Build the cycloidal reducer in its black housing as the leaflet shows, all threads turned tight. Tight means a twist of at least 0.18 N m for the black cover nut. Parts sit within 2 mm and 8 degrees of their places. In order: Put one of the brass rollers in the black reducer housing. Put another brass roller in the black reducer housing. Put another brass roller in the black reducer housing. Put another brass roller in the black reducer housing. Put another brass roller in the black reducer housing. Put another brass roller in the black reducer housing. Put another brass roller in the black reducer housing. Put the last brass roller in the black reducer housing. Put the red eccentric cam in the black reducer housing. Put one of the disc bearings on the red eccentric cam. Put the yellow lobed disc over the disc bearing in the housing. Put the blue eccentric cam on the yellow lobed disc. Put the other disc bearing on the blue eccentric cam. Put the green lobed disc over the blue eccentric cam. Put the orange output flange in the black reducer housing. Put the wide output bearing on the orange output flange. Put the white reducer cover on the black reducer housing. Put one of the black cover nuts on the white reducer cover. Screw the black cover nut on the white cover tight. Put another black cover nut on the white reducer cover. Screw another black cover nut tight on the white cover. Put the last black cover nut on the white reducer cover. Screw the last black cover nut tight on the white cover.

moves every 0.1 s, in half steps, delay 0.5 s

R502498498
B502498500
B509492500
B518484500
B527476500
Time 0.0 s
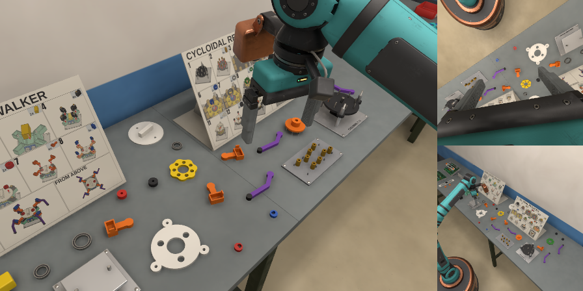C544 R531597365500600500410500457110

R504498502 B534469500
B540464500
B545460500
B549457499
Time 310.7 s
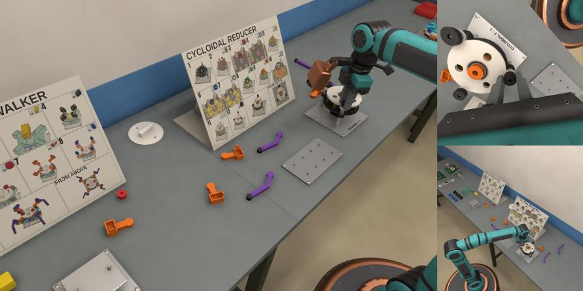C544 R612663477500600500493500400025

R502498494500644500500
R502496492498644500500
R502496492498644500500
R502496492498644500500
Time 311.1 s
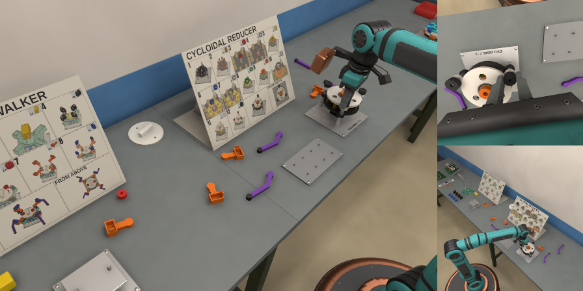C544 R613663477500600500423500436025

R500496492498644500500
R500496492498644500500
R500496492498644500500
R500496494498644500500
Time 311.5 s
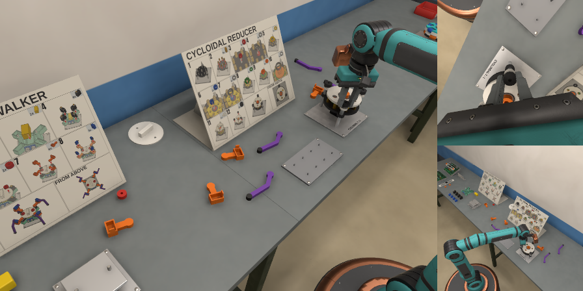C544 R613663477500600501403500522025

R500496494500644502500
R498496494500642502500
R498496494500642502500
R498496494500644500500
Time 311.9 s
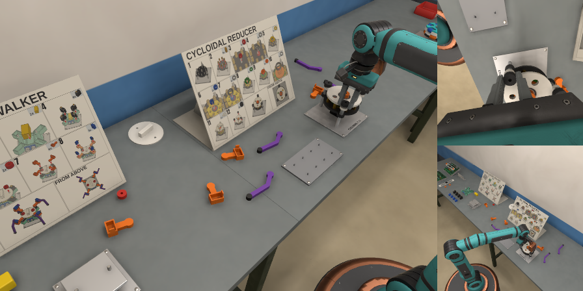C544 R613663477500600501441500581025

R498496496500644500500
R498496496500620500500
R498496496500576502500
hold
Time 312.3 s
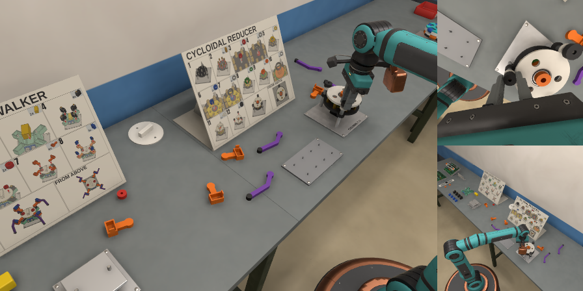C544 R613663477500600501517499599025

hold
hold
hold
R500496496500456500510
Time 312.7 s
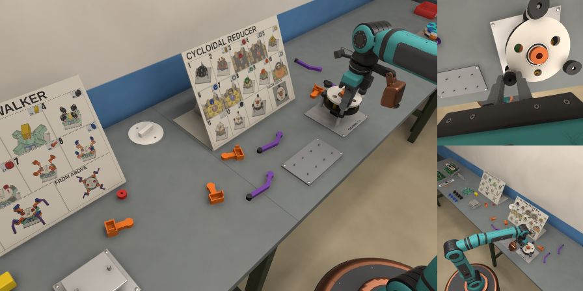C544 R613663477501600500577499563025

R500496496500410500508
R500496498498374500500
R500498498498360500500
R500498500500358500500
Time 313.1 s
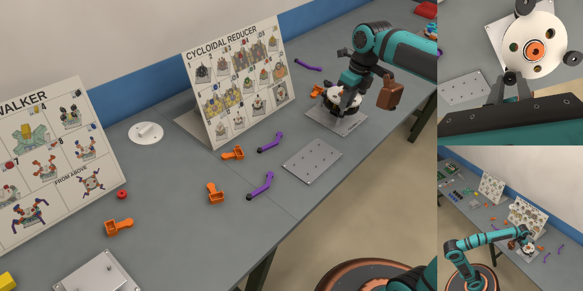C544 R613663477501600500579499561025

R500498498500356500500
R500498498500356500500
R500498498500356500500
R500498498500356500500
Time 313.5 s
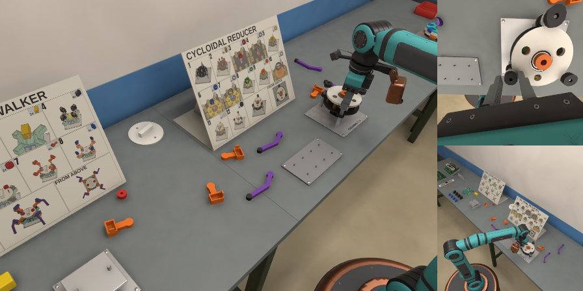C544 R613663476500600500523500597033

R502498498500358500500
R502498498500358500500
R502498498500358502500
R500498498500356502500
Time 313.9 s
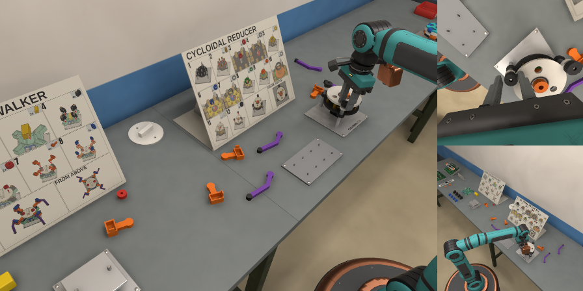C544 R613663476501600500445501583033

R500498498500356502500
R500498498500356500500
R500498498500356500500
R502498498500356500500
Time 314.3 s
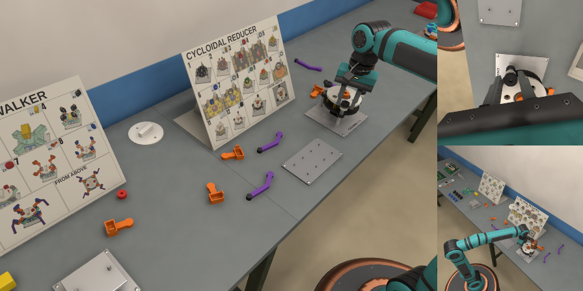C544 R613663476501600500404501527033

R502498498500356502500
R502498498500358502500
R500498498500358500500
R500498498500358500500
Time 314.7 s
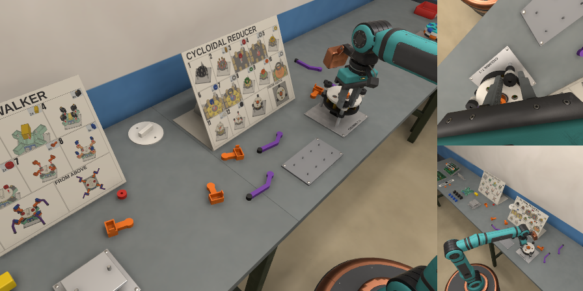C544 R613663476501600500420501440033

R500498498500356500500
R500496498498356500500
R502496500498356500500
R500498500500356500500
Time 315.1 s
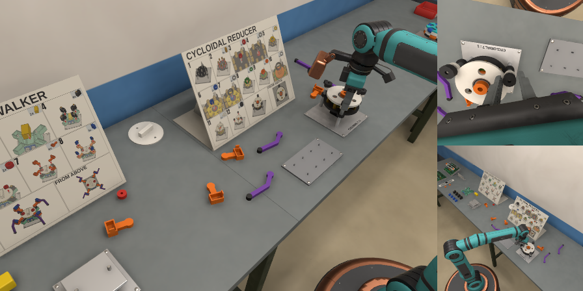C544 R613663476500600500489500401033

R502498500500364500500
R500498498500402500500
hold
R500498498
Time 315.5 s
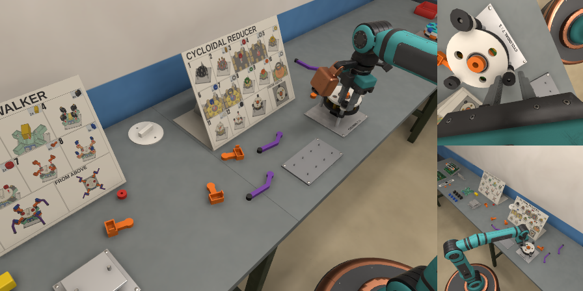C544 R613663476500600500557500418033

hold
hold
R502498498500500500500
hold
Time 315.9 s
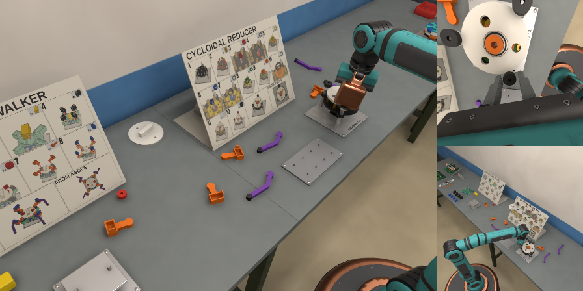C544 R613663476500600500594500467033

hold
R500498498500544500468
R500498498500590500500
R502498498500626500500
R502498498500640500500
R502498496500644500500
R502498496500644500500
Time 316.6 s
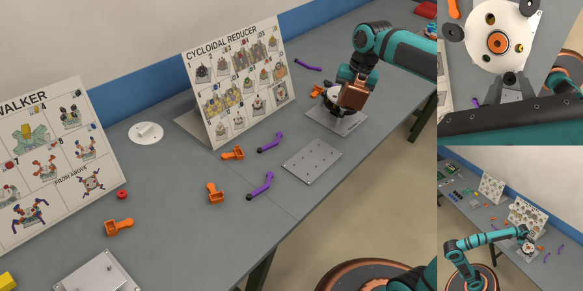C544 R613663476500600500594500467031

R504498496500644500500
R504498496500644500500
R504498496500644500500
R504498494500644500500
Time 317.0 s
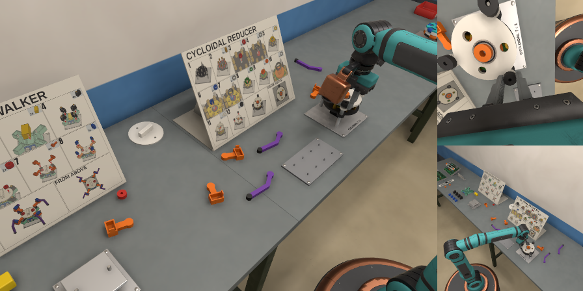C544 R612663477500600500544500410025

R504498494500644500500
R504498494500646500500
R502498494498646500500
R502498492498644500500
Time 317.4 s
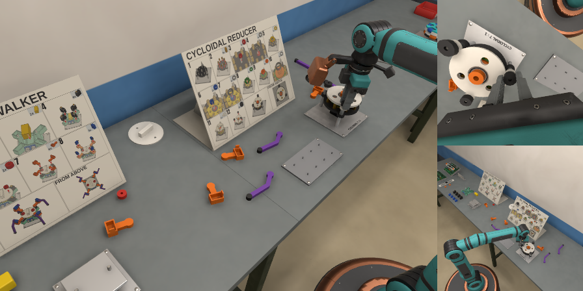C544 R612663477500600500465500406025

R502498492498644500500
R502498492498644500500
R502498492498644500500
R500496492498644500500
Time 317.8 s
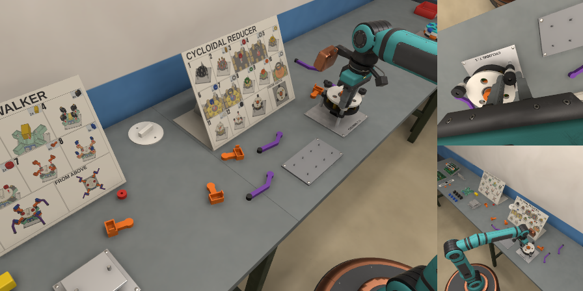C544 R613663477500600501412500452025

R500496492498644500500
R500496494500644500500
R500496494500644500500
R500496494500644500500
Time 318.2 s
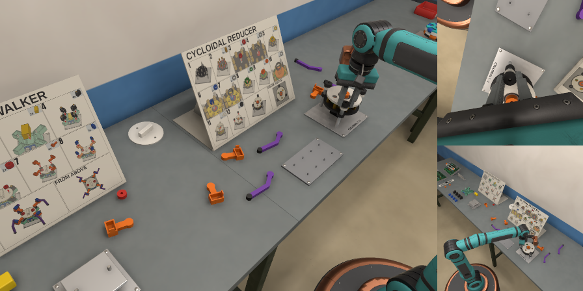C544 R613663477500600501405500531025

R498496494500644502500
R498496494500644502500
R498496496500644502500
R498496496500638500500
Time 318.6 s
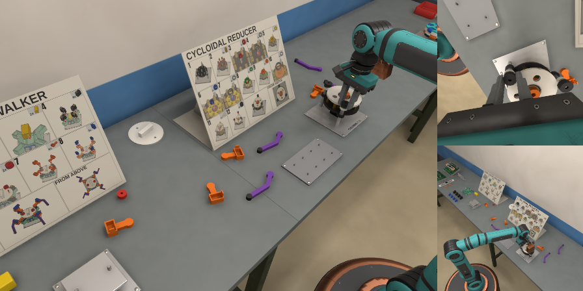C544 R613663477501600500467500594025

R498496496500600500500
hold
hold
hold
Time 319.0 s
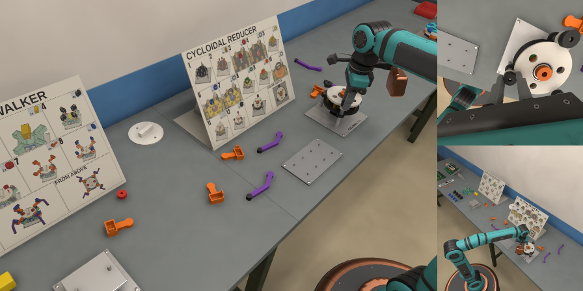C544 R613663477500600500546499589025

R500496496500502500500
hold
hold
R500496496500454500510
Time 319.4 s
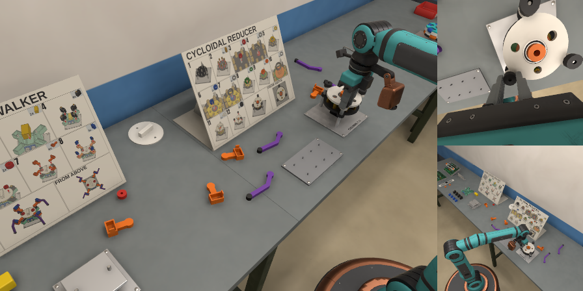C544 R613663477501600500578499562024

R500496496500410500508
R500496498500374500500
R500498500498362500500
R500498500500358500500
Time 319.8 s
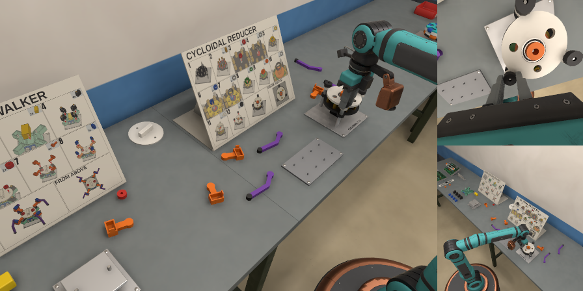C544 R613663477501600500579499561024

R500498498500356500500
R500498498500356500500
R500498498500356500500
R500498498500358500500
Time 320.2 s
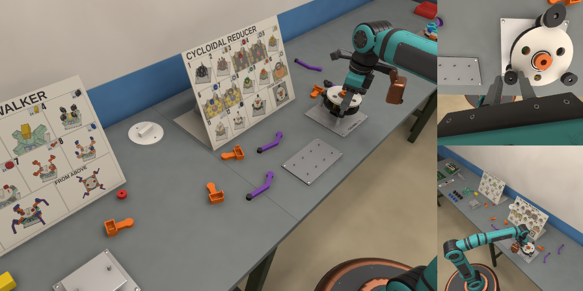C544 R613663476500600500533500594032

R500498498500358500500
R502498498500358500500
R502498498500356500500
R502498498500356502500
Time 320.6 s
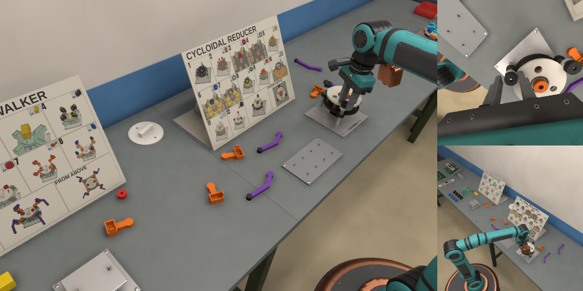C544 R613663477500600500445501584032

R500498498500358502500
R500498498500358502500
R500498498500358500500
R502498498500356500500
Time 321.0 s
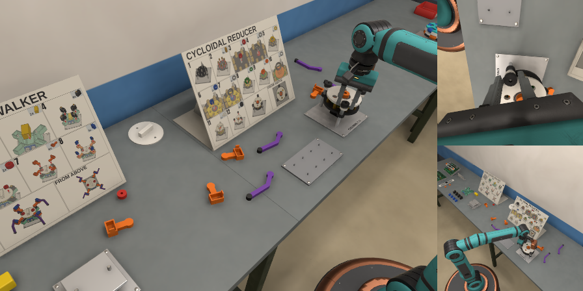C544 R613663476501600500402501518032

R502498498500356500500
R502498498500358502500
R500498498500358502500
R500498498500358500500
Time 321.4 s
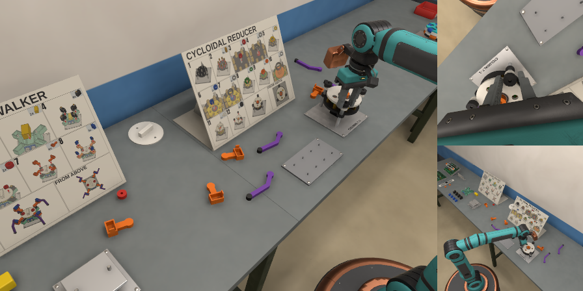C544 R613663476501600500414500449032

R500498498500358500500
R500498498500356500500
R500498498498356500500
R502498500498356500500
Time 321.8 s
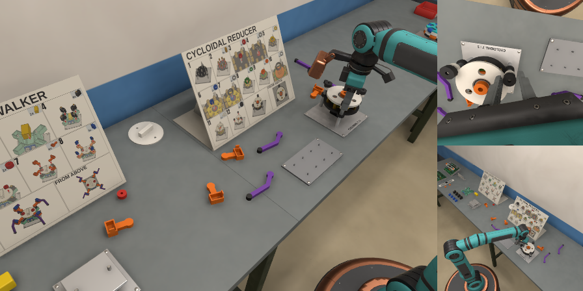C544 R613663476500600500487500401032

R502498500500366500500
R502498500500402500500
hold
R500498498
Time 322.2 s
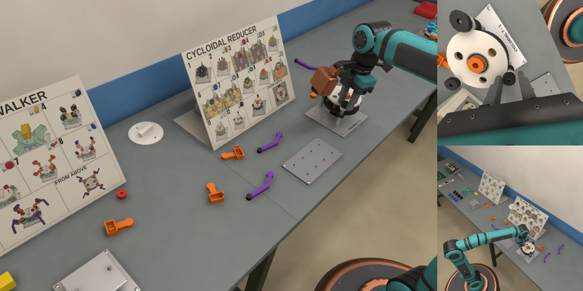C544 R613663476500600500564500423032

hold
hold
hold
R500496498500544500468
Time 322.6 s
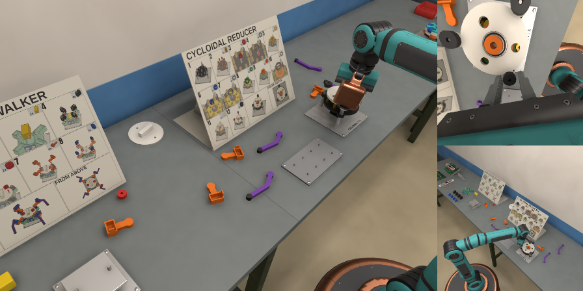C544 R613663477500600500594500465032

R500498498500588500500
R500498498500624500500
R502498498500638500500
R502498496500642500500
R502498496500642500500
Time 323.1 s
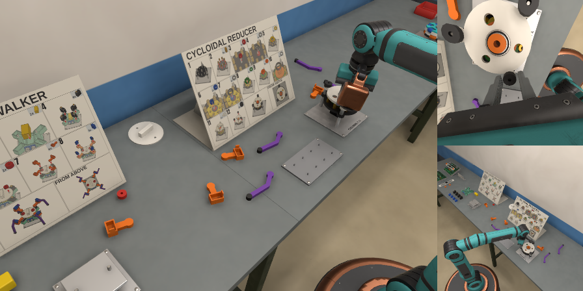C544 R613663476500600500594500465032

R504498496500642500500
R504498496500642500500
R504498496500642500500
R504496494500640500500
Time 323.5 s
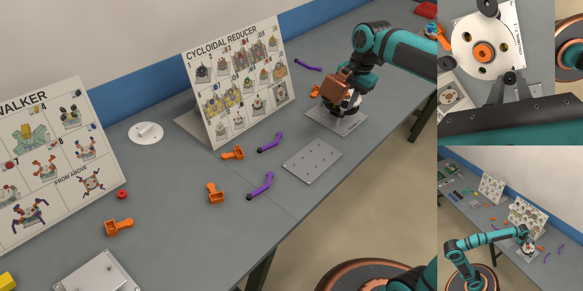C544 R613663477500600500552500415025

R504496494500640500500
R502496494500642500500
R502496494500642500500
R502496494500642500500
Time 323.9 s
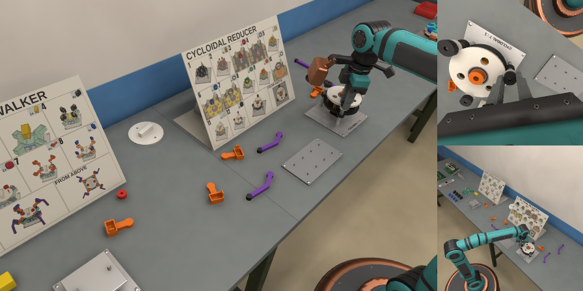C544 R612663477500600500475500403025

R502496492498642500500
R502496492498642500500
R502496492498642500500
R500496492498640500500
